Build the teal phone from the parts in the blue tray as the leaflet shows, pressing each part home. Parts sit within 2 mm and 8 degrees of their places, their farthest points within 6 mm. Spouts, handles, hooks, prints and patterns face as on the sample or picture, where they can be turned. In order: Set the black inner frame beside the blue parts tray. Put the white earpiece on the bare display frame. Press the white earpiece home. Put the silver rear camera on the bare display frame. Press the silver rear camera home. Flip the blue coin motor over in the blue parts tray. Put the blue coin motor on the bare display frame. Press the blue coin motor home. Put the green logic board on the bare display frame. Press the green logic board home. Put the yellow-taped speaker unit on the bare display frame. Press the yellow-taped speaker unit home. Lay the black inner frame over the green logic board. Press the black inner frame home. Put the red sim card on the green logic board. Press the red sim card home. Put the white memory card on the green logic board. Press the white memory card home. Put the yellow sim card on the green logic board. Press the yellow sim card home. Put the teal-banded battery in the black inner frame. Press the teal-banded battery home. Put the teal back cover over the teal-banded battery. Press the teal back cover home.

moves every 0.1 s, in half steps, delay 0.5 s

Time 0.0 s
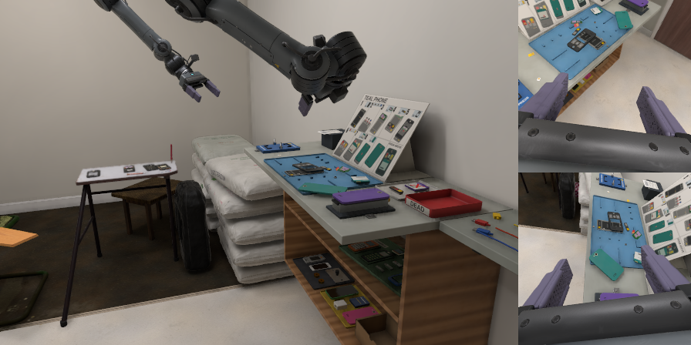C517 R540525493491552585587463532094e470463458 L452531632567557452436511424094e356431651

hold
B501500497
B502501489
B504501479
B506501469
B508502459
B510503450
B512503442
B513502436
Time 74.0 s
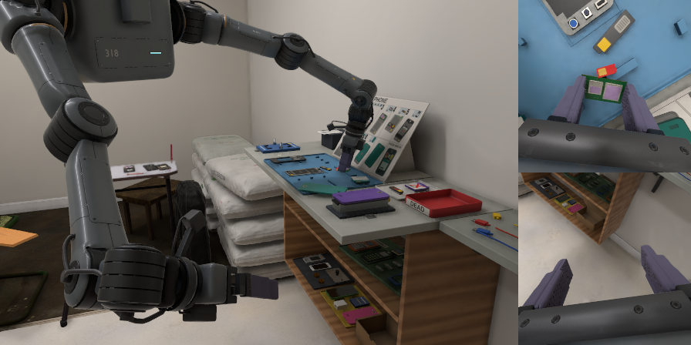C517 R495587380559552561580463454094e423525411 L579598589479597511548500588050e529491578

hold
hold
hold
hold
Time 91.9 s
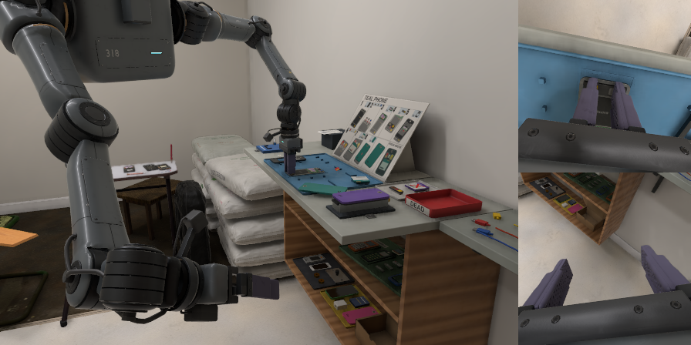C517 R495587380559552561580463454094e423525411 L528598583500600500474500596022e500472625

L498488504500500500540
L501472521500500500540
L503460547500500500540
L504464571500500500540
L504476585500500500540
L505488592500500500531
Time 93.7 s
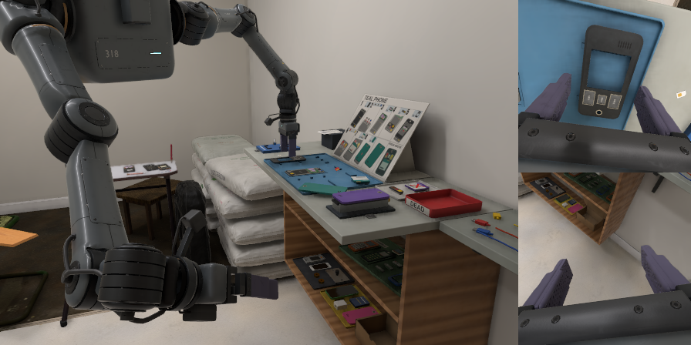C517 R495587380559552561580463454094e423525411 L530592628500600500474500597087e486461634

L500520500
L500516500
L500514500
L500512500
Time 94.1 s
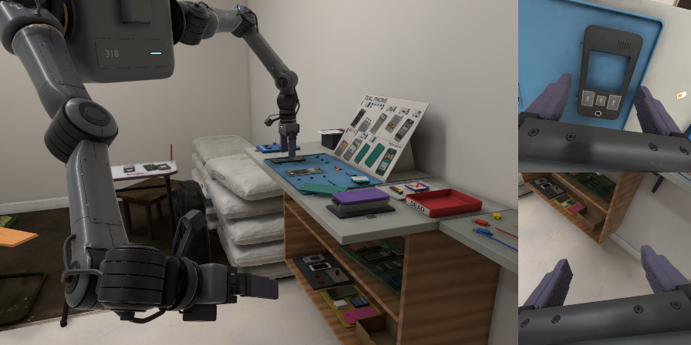C517 R495587380559552561580463454094e423525411 L529592628500600500474500597087e486461634

hold
hold
hold
L500500500500500500487
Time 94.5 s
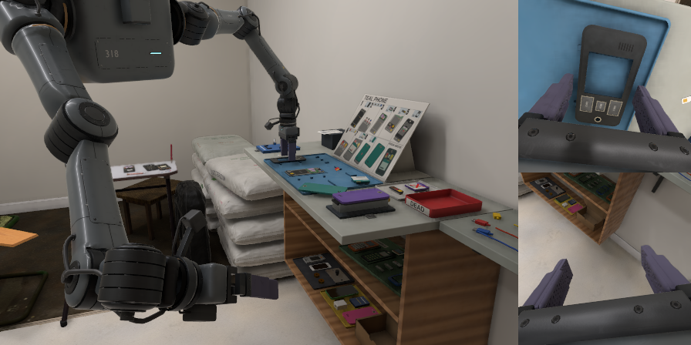C517 R495587380559552561580463454094e423525411 L530596628500600500474500597082e488463633

hold
hold
hold
hold
hold
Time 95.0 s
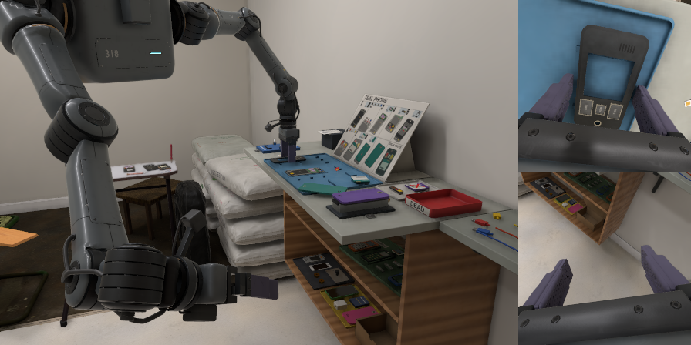C517 R495587380559552561580463454094e423525411 L530597628500600500474500597082e489464632

L500500500500500500495
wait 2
L500496500
L500492500
L500484500
L500476497
L506472478
L514474454
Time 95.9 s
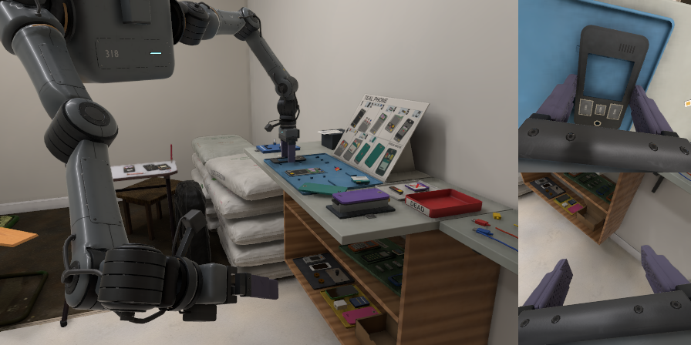C517 R495587380559552561580463454094e423525411 L529597628500600500474500597072e489464632

L520482434
L523490423
L526498417
L526506420
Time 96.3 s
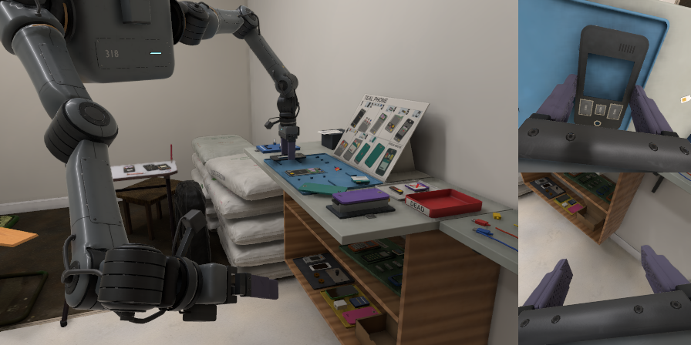C517 R495587380559552561580463454094e423525411 L530593627500600500474500596072e487461634

L520516431
L514522445
L508516470
L503508492
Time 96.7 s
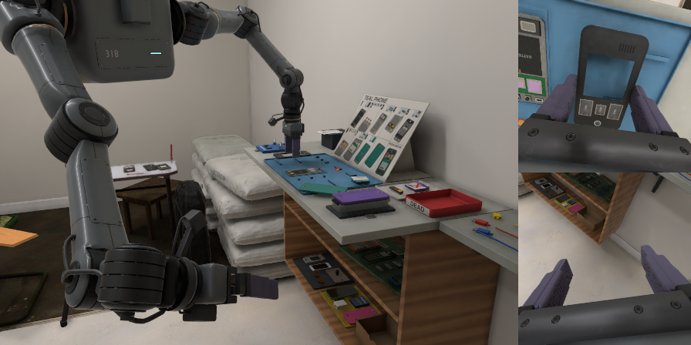C517 R495587380559552561580463454094e423525411 L534589612500600500474500596072e491464632

hold
hold
hold
L503502486
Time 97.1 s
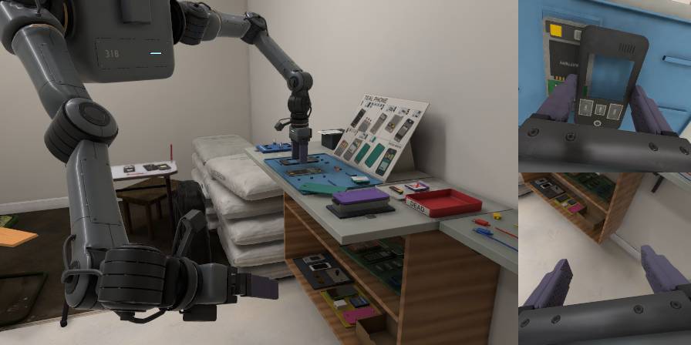C517 R495587380559552561580463454094e423525411 L539593598500600500474500597072e497469628

L506504472
L508506465
L509506466
L508504468
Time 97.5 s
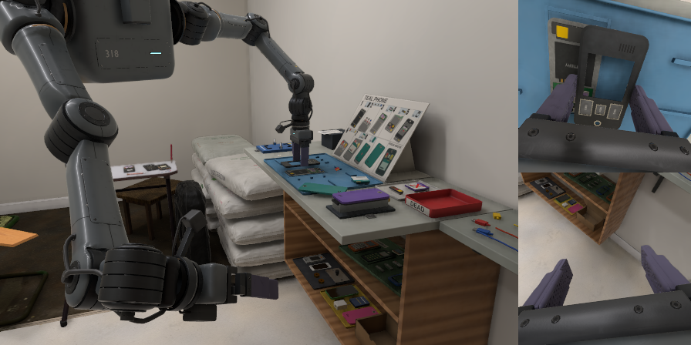C517 R495587380559552561580463454094e423525411 L539593598500600500474500596072e497469628

L506504472
L505510482
L503514494
L500512500
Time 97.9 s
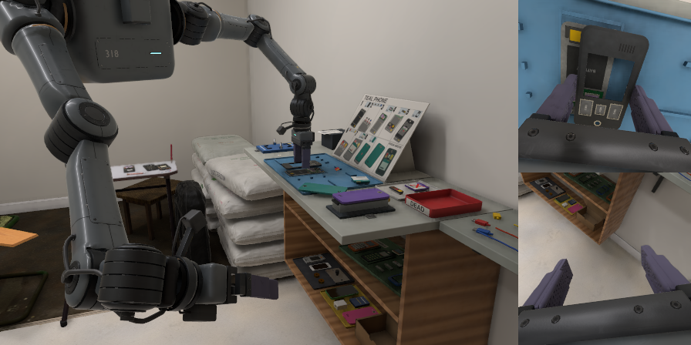C517 R495587380559552561580463454094e423525411 L540595592500600500474500597072e501472625

L499508501
L499506501
L500504500
L500504500
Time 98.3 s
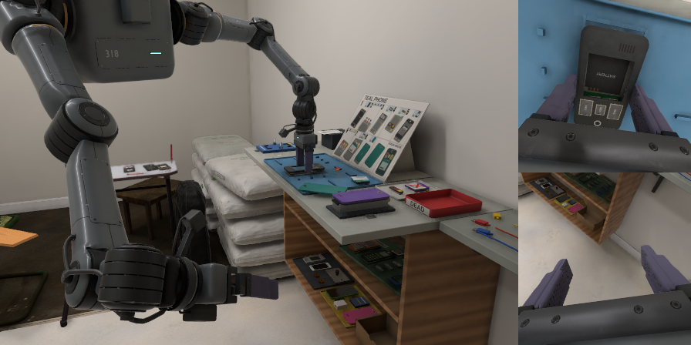C517 R495587380559552561580463454094e423525411 L542596587500600500474500596072e503474623

L500504500
hold
hold
L500502500500502500510
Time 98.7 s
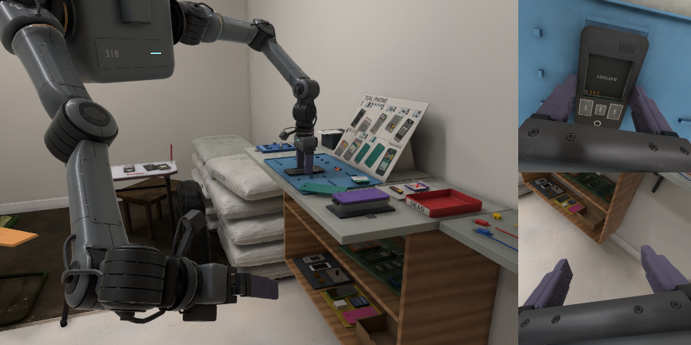C517 R495587380559552561580463454094e423525411 L542598587500600500474500597072e504475623

L500500500500502500505
hold
hold
L500498500
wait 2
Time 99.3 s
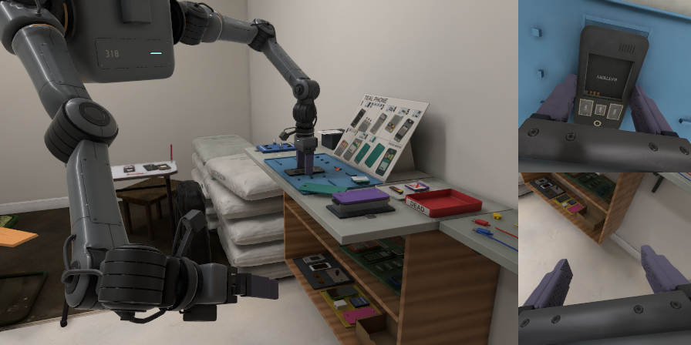C517 R495587380559552561580463454094e423525411 L542598587500600500474500597072e504475623

hold
L500490500
L500482500
L499486501
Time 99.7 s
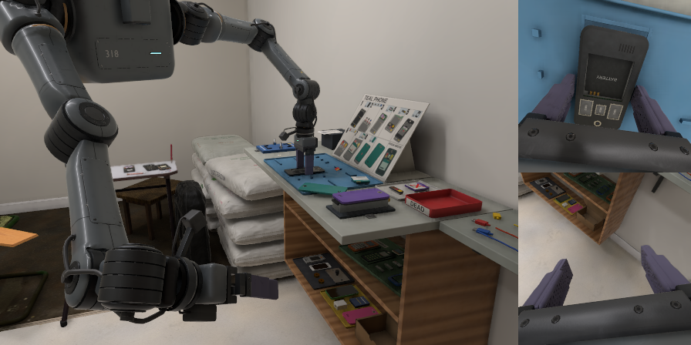C517 R495587380559552561580463454094e423525411 L542598587500600500475500597077e504475623

hold
hold
L501500499
hold
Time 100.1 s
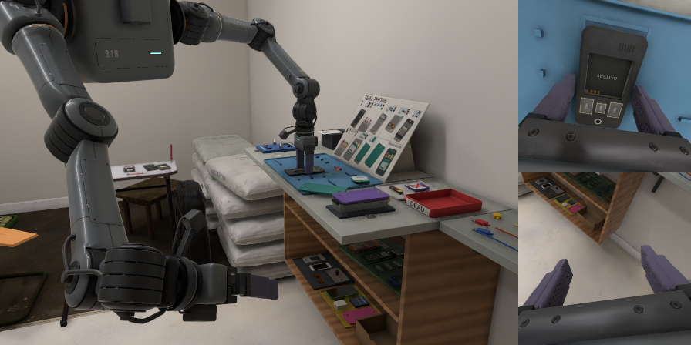C517 R495587380559552561580463454094e423525411 L542596587500600500475500597077e503474623

hold
L500502500500500500474
L500504500
L500504500
L500504500
L500504500
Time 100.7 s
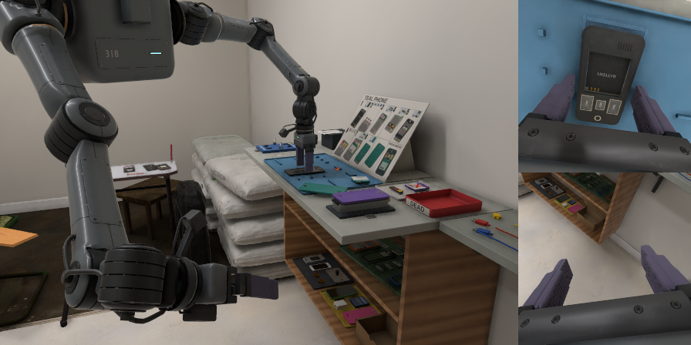C517 R495587380559552561580463454094e423525411 L541595587500600500475500597077e503474624

L500504500
L499506501
L499510501
L497512500
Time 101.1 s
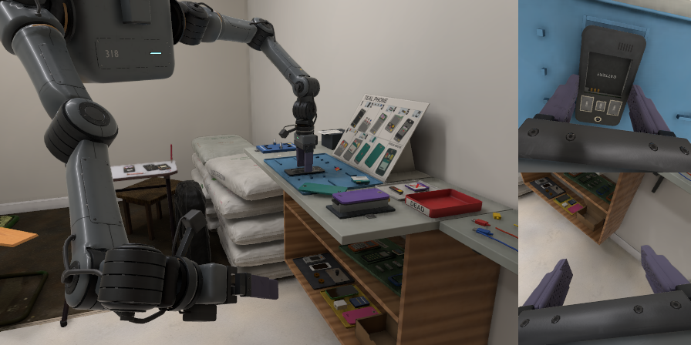C517 R495587380559552561580463454094e423525411 L542596587500600500475500597060e503474623

L494516500
L494520500
L492524500
L492526500
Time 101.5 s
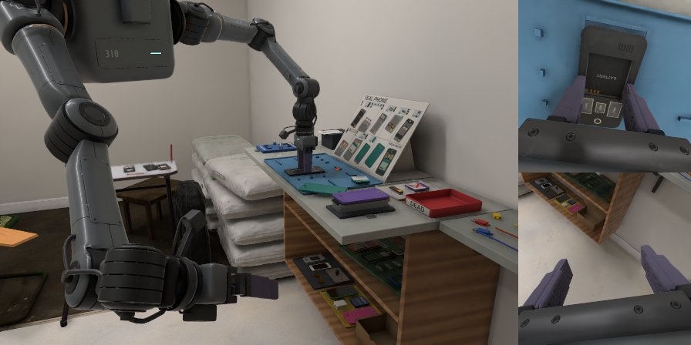C517 R495587380559552561580463454094e423525411 L542597587500600500475500597051e503474623

L489530500
hold
L492528500
L494518500
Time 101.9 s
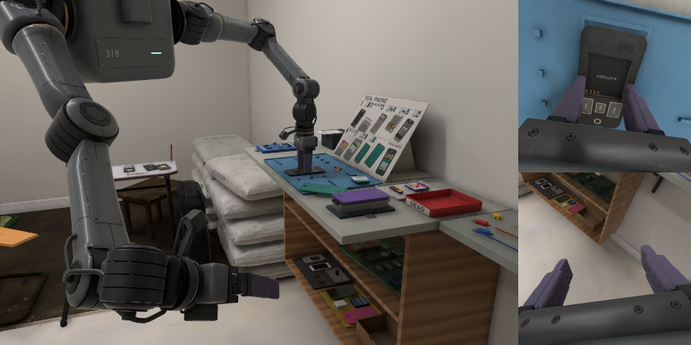C517 R495587380560552561580463454094e423525411 L542597587500600500475500597051e503474623

L497508500
L497506500
hold
hold
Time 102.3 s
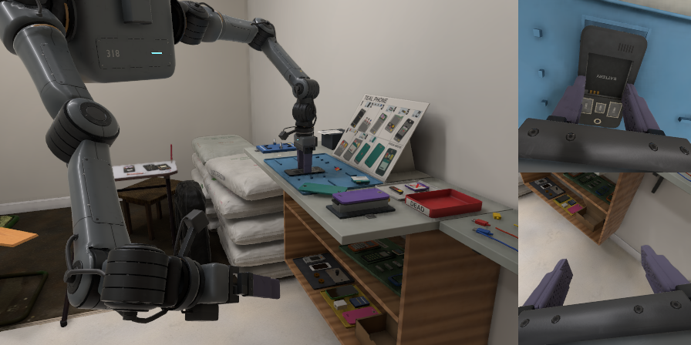C517 R495587381560552561580463454094e423525411 L542598587500600500475500597051e503474623

hold
L497498500500500500488
L503488500
L528468504500504500500
L559456507500510500500
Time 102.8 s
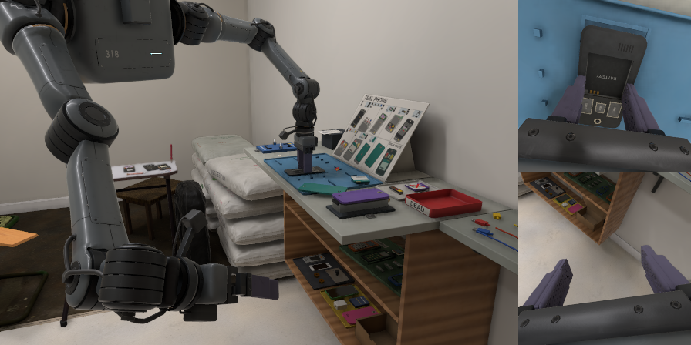C517 R495587380559552561580463454094e423525411 L542597587500600500475500597051e503475623

L585468511500516500500
L599488511500518500500
L595508509500514500500e546528453
L579520508500512500500e545526449
L547516505501508499500
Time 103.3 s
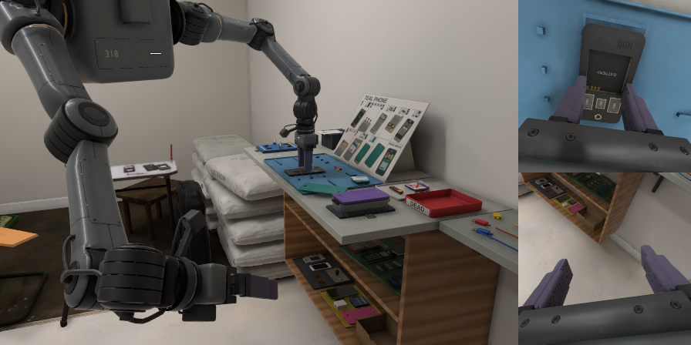C517 R494587380559553561580463454094e423525411 L544594588500600500476500597041e503474623

L514510503
hold
hold
hold
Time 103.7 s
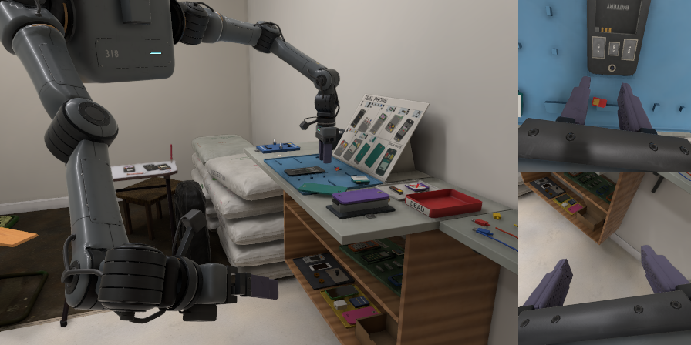C517 R495587380559552561580463454094e423525411 L566591591500600499488501599039e512479614

L499504499501500501491
L497506500504500502500
L500506500504500502500
L500506500504500502500
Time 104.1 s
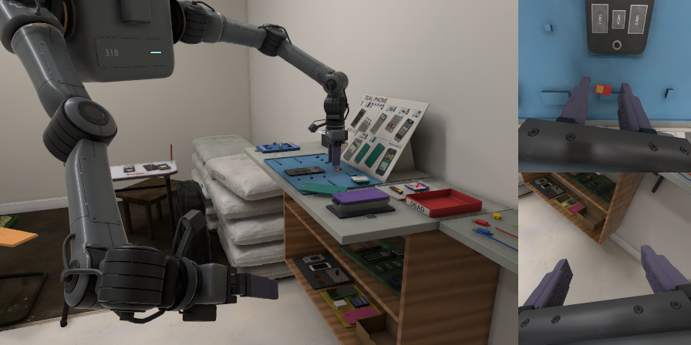C517 R495587380559552561580463454094e423525411 L570593591500600500491500600039e513480612

L500506500504500502500
L500506500504500502500
L500506500504500502500
L500506500504498502500
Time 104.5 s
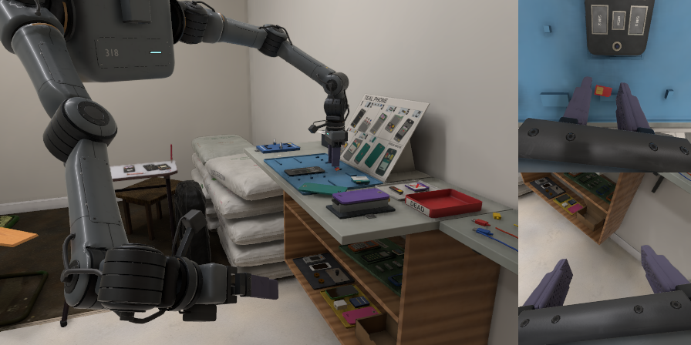C517 R495587380559552561580463454094e423525411 L569594591499600502491498600030e514480611

L500510500
L500514500501500501500
L499514501
L499512501
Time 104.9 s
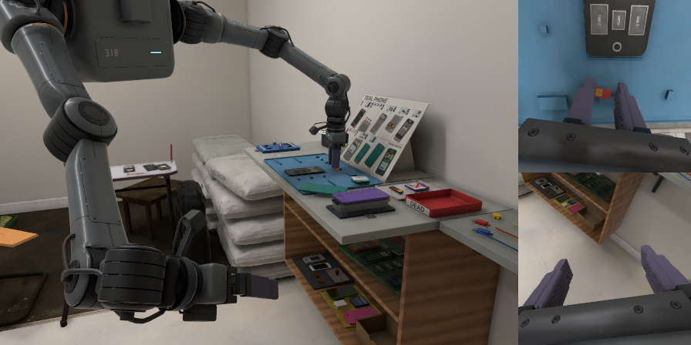C517 R495587380559552561580463454094e423525411 L570595591498600505491494599030e516482609

hold
L500502500
hold
hold
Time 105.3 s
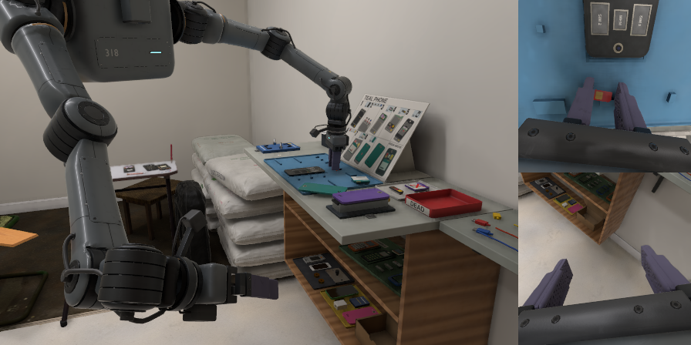C517 R495587380559552561580463454094e423525411 L570598591497600507490493599030e517483608

L500500500500500500497
L500500500500500500496
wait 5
L500500500500500500497
hold
hold
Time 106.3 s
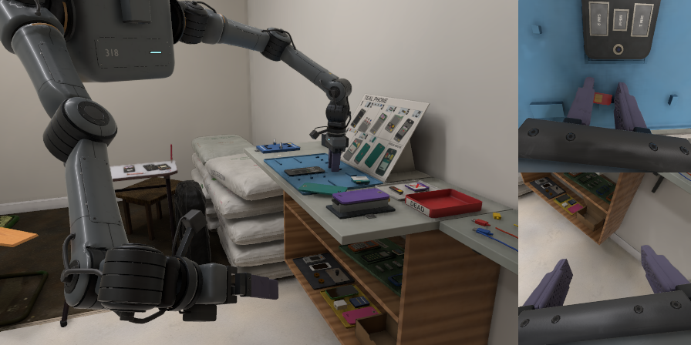C517 R495587380559552561580463454094e423525411 L569599591497600507490493599030e517484607

L500496500
L500490500
L500482500
L499478501500504500500
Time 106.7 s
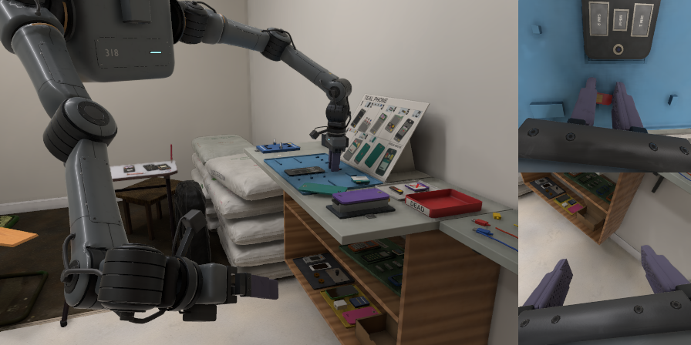C517 R495587380559552561580463454094e423525411 L569599591497600507490493599025e517484607

L494476503497520500500
L487476504496540501500
L476480506496554501500
L466486510496562501500
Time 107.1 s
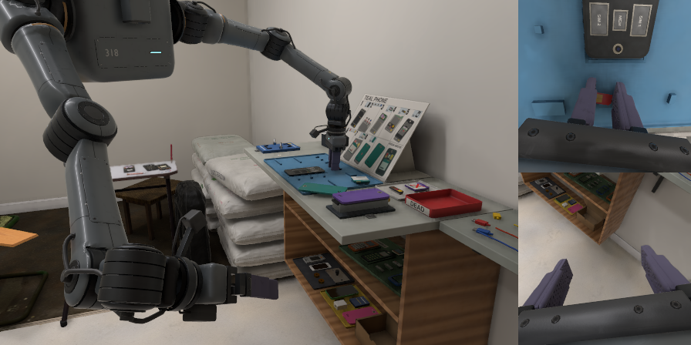C517 R495587380559552561580463454094e423525411 L569597591497600507490493599025e516483608

L460490513496566501500
L457494513496568501500
L457498513496568501500
L457500513496566501500
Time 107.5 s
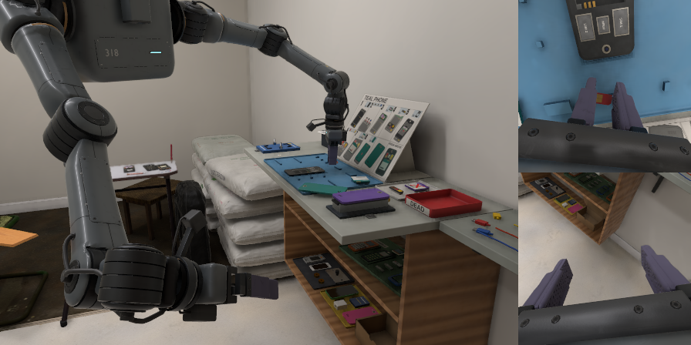C517 R495587380559552561580463454094e423525411 L566591592498600505518495598025e513479613

L459504515497566500500
L463508513497566500500
L470512509497560500500
L476514506497548500500
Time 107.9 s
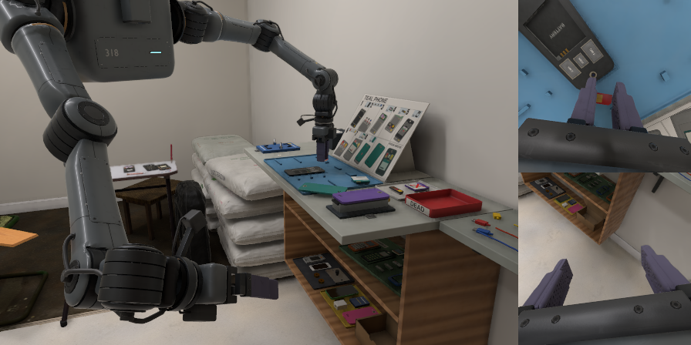C517 R495587380559552561580463454094e423525411 L558590595499600503559498581025e508476619

L487510504500526500500
L496504501500508500500
hold
hold
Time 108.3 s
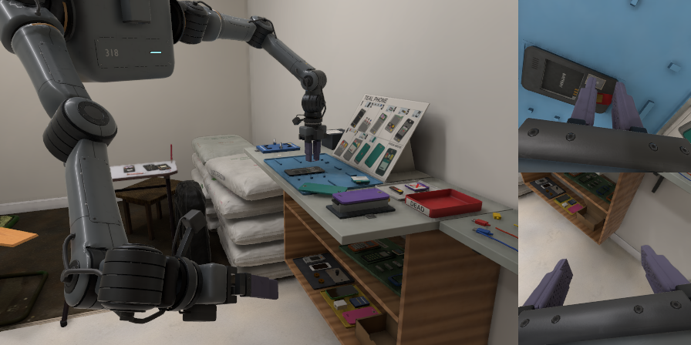C517 R495587380559552561580463454094e423525411 L550591597500600500591500542025e502472624

hold
L501504499515500505496
L501506499532500508509
L503506494537502509500
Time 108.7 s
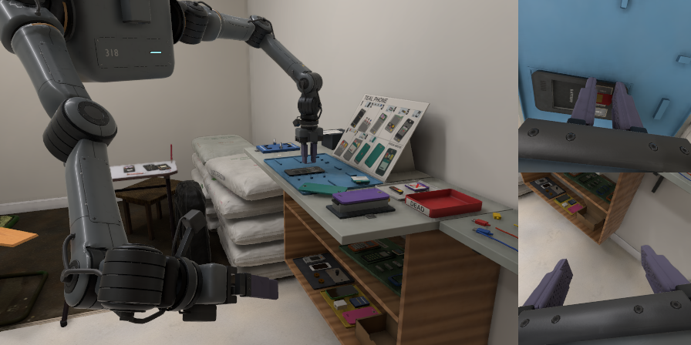C517 R495587380559552561580463454094e423525411 L547593598500600500597500526025e501471625

L500506497537502509500
L499504499538500508500e552532439
L501502499538500508500
L506500497537502509500
L500504497534500509500
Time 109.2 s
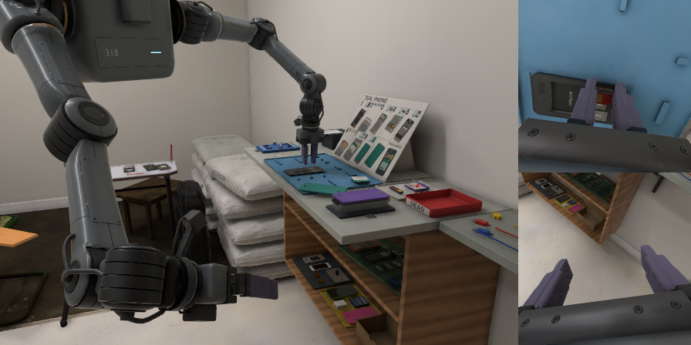C517 R495587380559552561580463454094e423525411 L547594598497599511597500526025e505474622

L499502496521500505500e527518450
L499498499
L501498504
L500504506e504494496
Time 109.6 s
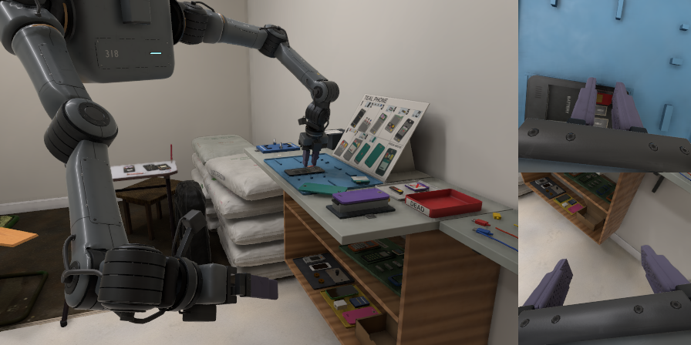C517 R494587380559552561580463454094e423525411 L547594597491592538597500525025e516482609

Le507492490
L499504499500500500500
L500504500
hold
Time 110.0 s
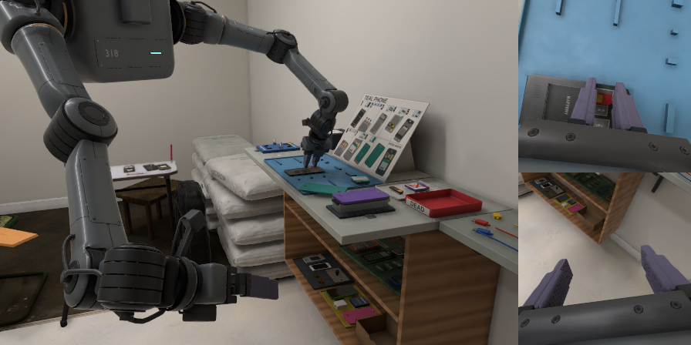C517 R495587380559553561580463454094e423525411 L548595597487584553597500524025e522486599

hold
L500502500500500500510
L500500500500500500503
hold
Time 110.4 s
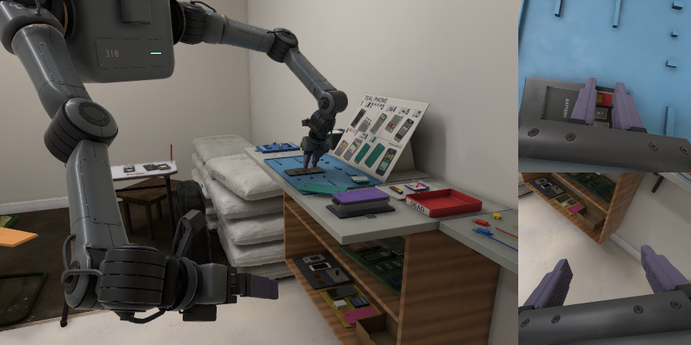C517 R495587380559552561580463454094e423525411 L547595598487584553597500524025e522485598

hold
hold
hold
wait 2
L500494500
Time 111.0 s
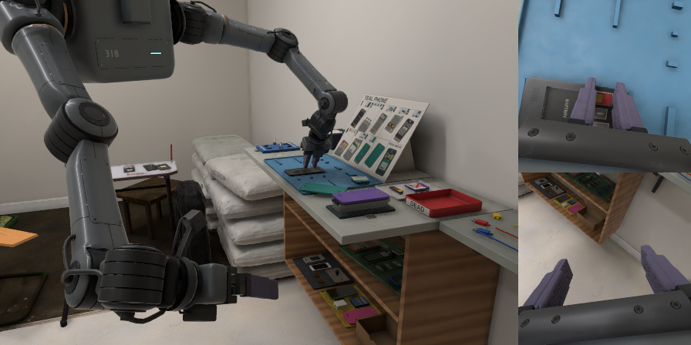C517 R495587380559552561580463454094e423525411 L547595598487584553597500524028e522485598

L500488500
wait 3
L500506494469500494472
L502512490438500484500
L502510493428500483500
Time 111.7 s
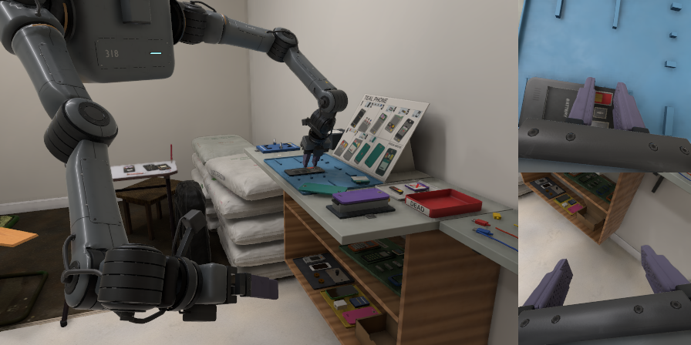C517 R495587380559552561580463454094e423525411 L547594598487584553597500524028e522485599

L503508486431500483500
L505504487455500488500
L503502494
L502506496
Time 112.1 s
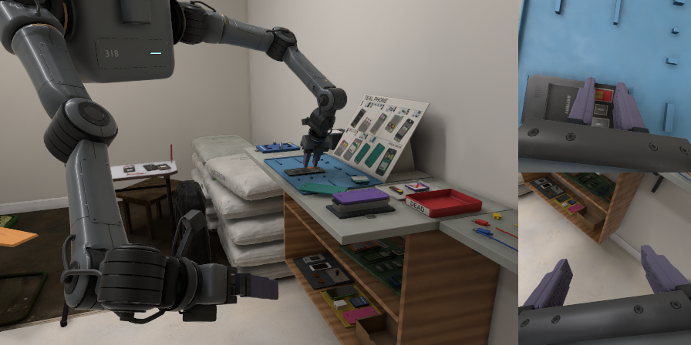C517 R495587379559553561580463454094e423525411 L548595596488589544597501524028e519483604

L500510500
L496512501
L493516501
L493520501
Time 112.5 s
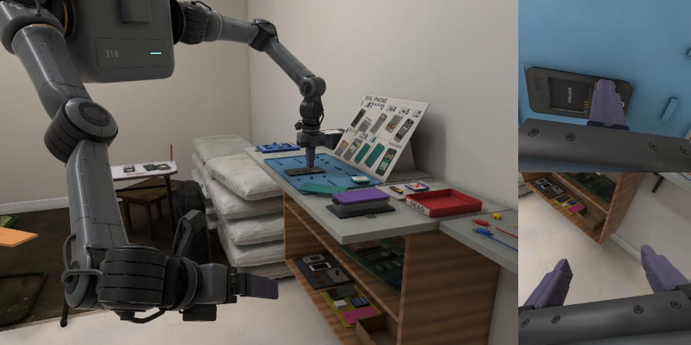C517 R494587380559552561580463454094e423525411 L548596595500600501597500524000e504474623

L490524501
L490528501
L489530503
hold
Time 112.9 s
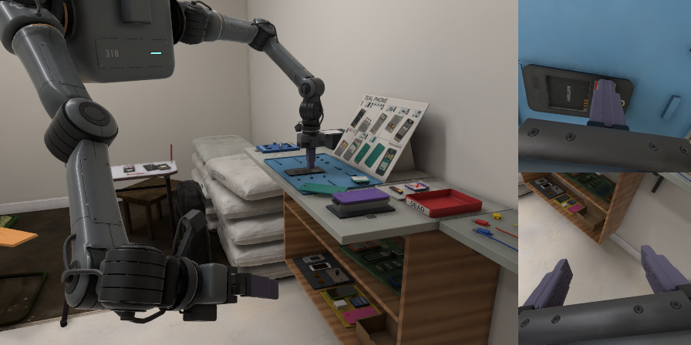C517 R495587380559552561580463454094e423525411 L548597594500600500597500524000e504474622

L490528501
L493518501
L496508501
L497506503
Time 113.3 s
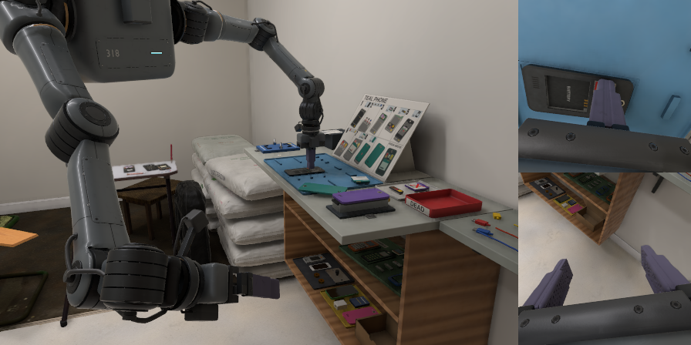C517 R495587381560552561580463454094e423525411 L548597594501600500597500524000e504474622

hold
hold
hold
L497498503500500500529
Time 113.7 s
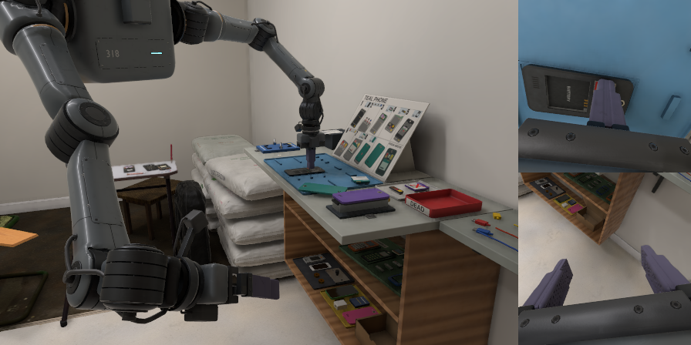C517 R495587380559552561580463454094e423525411 L548597594500600500597500524000e504475622

L494488506500502500500
L488474525500512500500
L480466552500522500500
L470470573500532500500
L463480585500538500500e445474535
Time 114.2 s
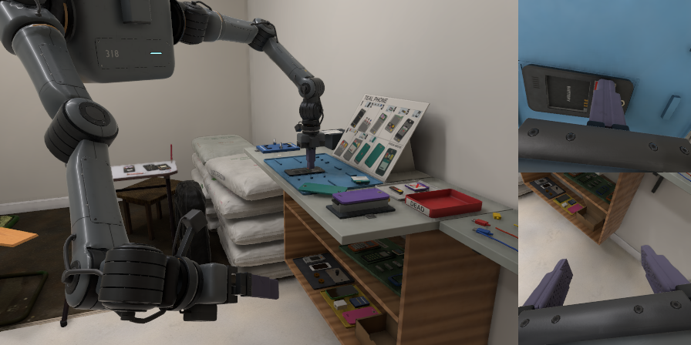C517 R495587380559552561580463454094e423525411 L548597594500600500597500524000e504474623

L463488588500538500500e447478534
L461492590500538500500e448480527
L461494590500538500500
L460498591501540501500
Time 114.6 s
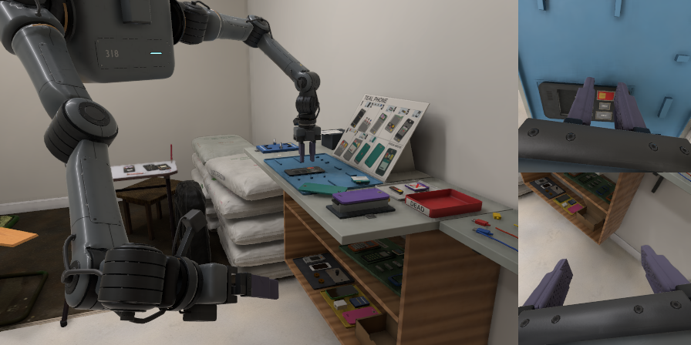C517 R495587380559552561580463454094e423525411 L544591605500600500600500508029e496469629

L462500591500540500500
L462504591500538500500
L461508592500538500500
L463512588500538500500e490494504
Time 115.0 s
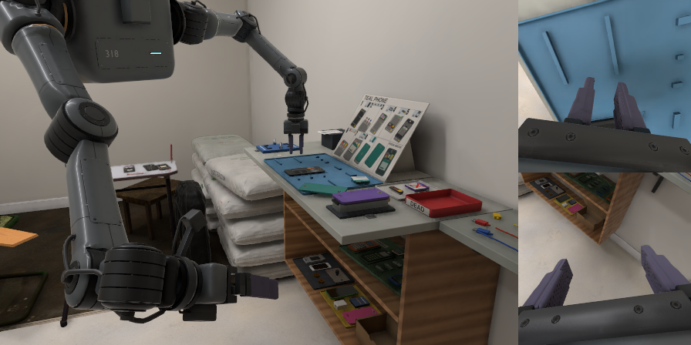C517 R495587380559552561580463454094e423525411 L536589622500600500598500483029e487466634

L467518578501534499500
L474522563501528499500
L484516535500516500500
L494506511
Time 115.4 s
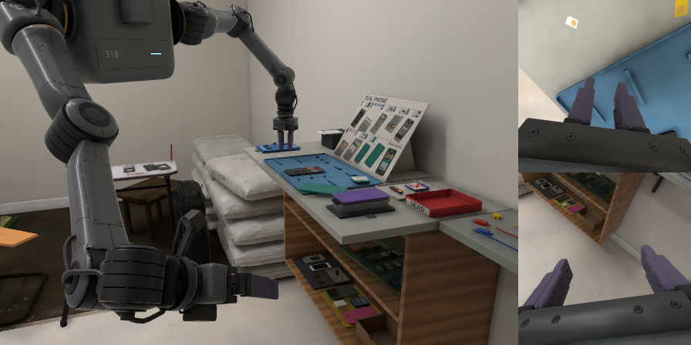C517 R495587380559552561580463454094e424525411 L526589645500600500587500451029e480460636

L500502500
hold
hold
L501516499500498500490
